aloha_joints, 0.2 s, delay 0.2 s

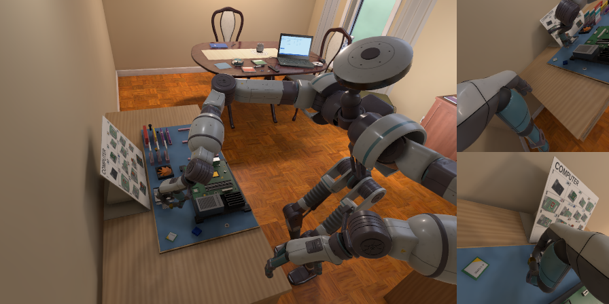R joints 119 23 -109 89 55 -83 111, 841 -50 67, 0 0 -100, 79 -61 0, 3, tips 24 41 133, 27 74 136, 9 55 81. L joints 56 100 -29 129 86 -48 18, 558 416 236, -1 0 -100, -94 34 1, 119, tips 22 14 152, 30 -130 154, 6 -130 154. Torso joints 427. Base. Camera 918 674 949, -31 -72 -63, -94 33 9
[0.977, 1.750, -0.507, 2.245, 1.497, -0.844, 0.313, 1.00, 0.022, 0.014, 0.152, 0.030, -0.130, 0.154, 0.006, -0.130, 0.154, 2.082, 0.396, -1.897, 1.549, 0.962, -1.449, 1.945, 0.03, 0.024, 0.041, 0.133, 0.027, 0.074, 0.136, 0.009, 0.055, 0.081, 0.427, 0.000, 0.000, 0.000]

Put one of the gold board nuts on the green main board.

[0.972, 1.744, -0.508, 2.242, 1.491, -0.847, 0.314, 1.00, 0.022, 0.014, 0.152, 0.030, -0.130, 0.154, 0.006, -0.130, 0.154, 2.139, 0.635, -1.956, 1.938, 0.835, -1.288, 1.768, 0.00, 0.025, 0.046, 0.131, 0.028, 0.068, 0.133, 0.009, 0.056, 0.080, 0.429, 0.000, 0.000, 0.000]
